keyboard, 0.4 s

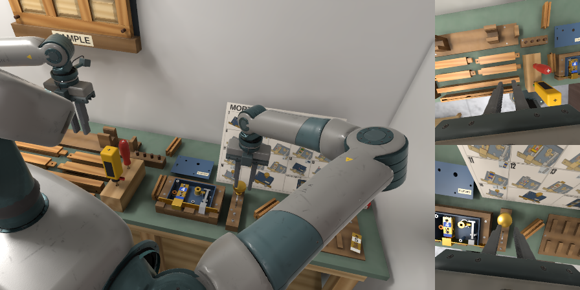R 122 706 657, -1 100 -1, 98 0 -21, 34. L -411 574 751, 0 100 -1, 98 0 -21, 24. Base. Camera 805, 3 64 77, 100 -5 0

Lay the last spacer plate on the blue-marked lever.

R> d94 s11
